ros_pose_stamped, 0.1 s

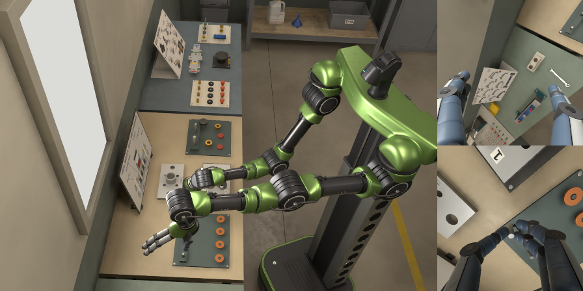R 627 -267 939, 0 0 -100, -56 83 0, 8, tips 0 -10 146, 12 18 147, -12 11 148. L 847 160 1351, 49 -4 -87, -87 -1 -49, 126, tips 0 75 145, 12 -74 147, -12 -74 147. Base. Camera 972 828 2561, -27 -63 -73, -93 35 4
right_pose: {position: {x: 0.6271, y: -0.2667, z: 0.9392}, orientation: {x: -0.293, y: 0.956, z: 0.000, w: 0.002}}
right_gripper: {position: 0.0079}
right_thumb: {thumb_x: 0.0000, thumb_y: -0.0104, thumb_z: 0.1456}
right_index: {index_x: 0.0115, index_y: 0.0180, index_z: 0.1467}
right_middle: {middle_x: -0.0115, middle_y: 0.0113, middle_z: 0.1479}
left_pose: {position: {x: 0.8465, y: 0.1603, z: 1.3512}, orientation: {x: -0.683, y: 0.684, z: -0.193, w: 0.167}}
left_gripper: {position: 0.1261}
left_thumb: {thumb_x: 0.0000, thumb_y: 0.0752, thumb_z: 0.1454}
left_index: {index_x: 0.0115, index_y: -0.0741, index_z: 0.1465}
left_middle: {middle_x: -0.0115, middle_y: -0.0741, middle_z: 0.1465}
base: {forward: 0.0000, left: 0.0000, turn_left: 0.000}

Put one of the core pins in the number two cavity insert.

right_pose: {position: {x: 0.5838, y: -0.3128, z: 0.9472}, orientation: {x: -0.312, y: 0.950, z: 0.000, w: 0.001}}
right_gripper: {position: 0.0000}
right_thumb: {thumb_x: 0.0000, thumb_y: -0.0054, thumb_z: 0.1438}
right_index: {index_x: 0.0115, index_y: 0.0181, index_z: 0.1466}
right_middle: {middle_x: -0.0115, middle_y: 0.0034, middle_z: 0.1448}
left_pose: {position: {x: 0.8463, y: 0.1600, z: 1.3515}, orientation: {x: -0.683, y: 0.684, z: -0.193, w: 0.167}}
